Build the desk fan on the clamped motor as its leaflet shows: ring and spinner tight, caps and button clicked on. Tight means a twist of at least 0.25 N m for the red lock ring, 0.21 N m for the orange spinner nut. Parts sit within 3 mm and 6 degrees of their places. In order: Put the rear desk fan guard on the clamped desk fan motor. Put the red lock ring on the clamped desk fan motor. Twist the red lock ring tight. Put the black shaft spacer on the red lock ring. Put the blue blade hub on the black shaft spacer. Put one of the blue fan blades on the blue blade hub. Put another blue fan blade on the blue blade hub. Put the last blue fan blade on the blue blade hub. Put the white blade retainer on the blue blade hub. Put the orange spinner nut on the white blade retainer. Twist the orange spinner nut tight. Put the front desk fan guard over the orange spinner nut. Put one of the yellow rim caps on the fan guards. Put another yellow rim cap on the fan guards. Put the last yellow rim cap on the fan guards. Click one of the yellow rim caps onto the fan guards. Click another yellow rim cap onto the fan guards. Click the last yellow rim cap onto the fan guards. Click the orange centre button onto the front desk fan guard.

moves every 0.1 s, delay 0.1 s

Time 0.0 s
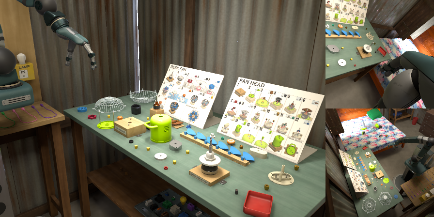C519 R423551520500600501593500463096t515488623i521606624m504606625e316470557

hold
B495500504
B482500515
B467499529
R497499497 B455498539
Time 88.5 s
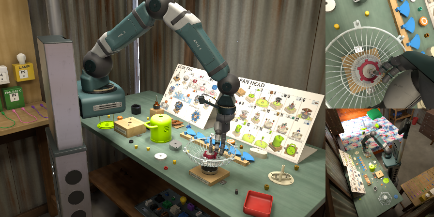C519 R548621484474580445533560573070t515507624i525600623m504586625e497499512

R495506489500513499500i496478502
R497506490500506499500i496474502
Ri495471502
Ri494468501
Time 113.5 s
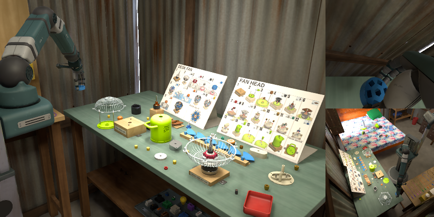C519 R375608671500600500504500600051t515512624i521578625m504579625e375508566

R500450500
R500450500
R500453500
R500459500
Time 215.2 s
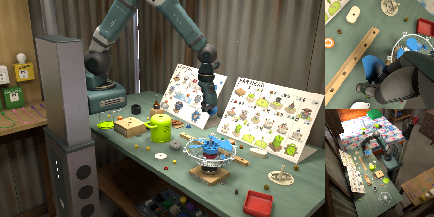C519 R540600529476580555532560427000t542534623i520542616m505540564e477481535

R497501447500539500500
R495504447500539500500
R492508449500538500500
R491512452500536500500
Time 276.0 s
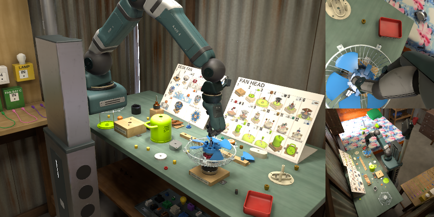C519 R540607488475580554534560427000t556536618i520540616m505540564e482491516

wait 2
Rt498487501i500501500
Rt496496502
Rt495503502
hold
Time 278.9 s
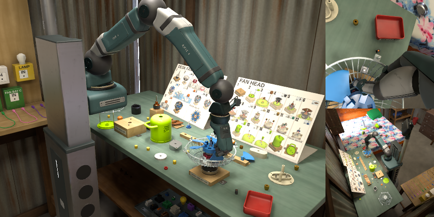C519 R546622481479580557527560425000t552535621i520541616m505540564e491504509

hold
hold
Rt496498501
hold
Rt496501501
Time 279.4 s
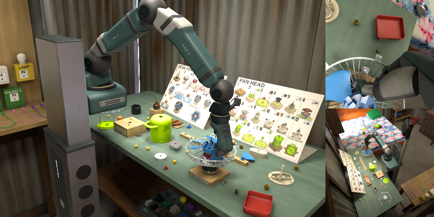C519 R547622481479580557527560425000t550533621i520541616m505540564e491504509

Rt496502501
Rt496502501
Rt496501501
Rt496501501
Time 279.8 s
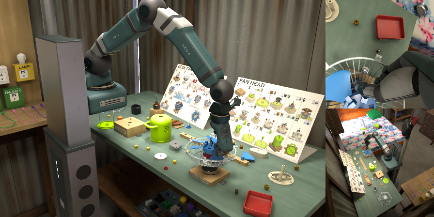C519 R547622481479580557527560425000t546534622i520541616m505540564e491504509

hold
Rt496502501
Rt496503500
Rt496504500
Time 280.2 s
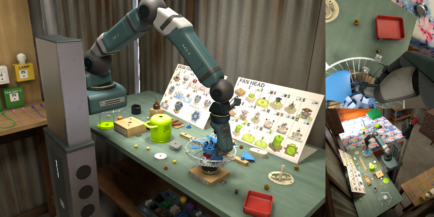C519 R547622481480580557527560425000t544533623i520541616m505540564e491504509

Rt497503500
hold
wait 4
R500500500
R500499500
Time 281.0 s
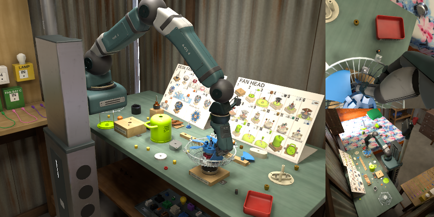C519 R547622481480580557527560425000t544533623i520542616m505540564e491504509

R500497499
R501495499
R501493499
R501491499
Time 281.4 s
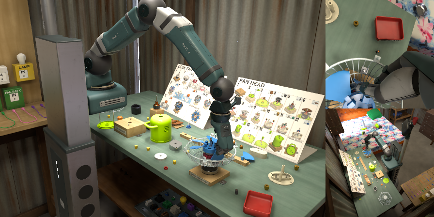C519 R547620481480580557527560425000t543534623i521542616m505540564e490503509

R500489499
R500488499
R500487499
R500486499
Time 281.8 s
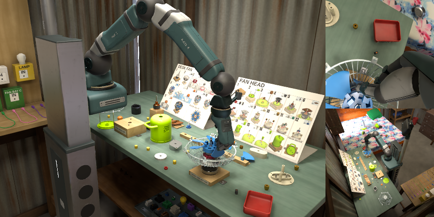C519 R547615480480580556527560425000t543534623i521542616m505540564e488501510

R500486500
R500486500
R500485500
R501484499
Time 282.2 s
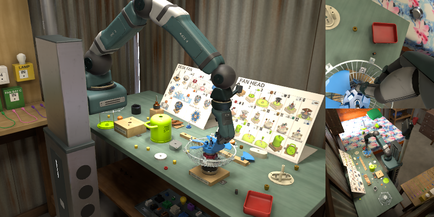C519 R547608480480580556527560425000t543534623i521542616m505540564e486498512

R500482500
R500480500
R501480500
R501482501
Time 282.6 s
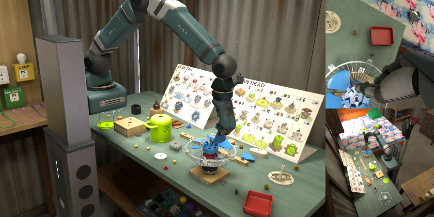C519 R547600480480580556527560425000t543534623i521542616m505540564e484494513

R500487501
R500493500
hold
hold
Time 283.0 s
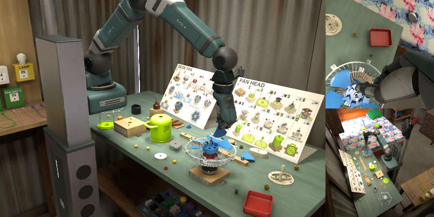C519 R547596480480580556527560425000t543534623i521542616m505540564e483493514

hold
hold
R500499504500498500500
R499499510500496500500
R498499522499491499500
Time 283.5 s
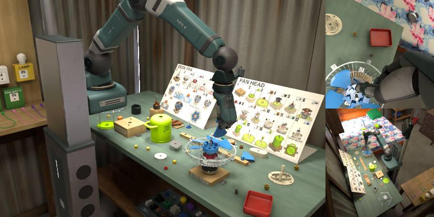C519 R547596481478580556529560425000t543534623i521542616m505540564e483492515

R496498533499485498500
R496497541499481498500
R496497545499479498500
R496497547498478498500
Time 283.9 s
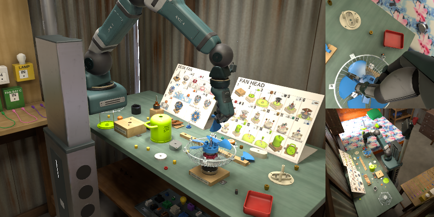C519 R546595496468582548547558433000t543534623i521542616m505540564e480486524

R496499548498478497500
R496504547498477497500
R497510546497475496500
R498516545497474495500
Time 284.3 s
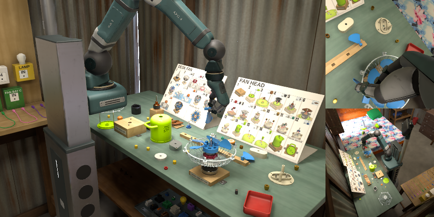C519 R543596516458585532570553453000t543534623i521542616m505540564e477482534

R497520545497474494500
R497522546497474494500
R497522545496474494500
R497524543496475493500
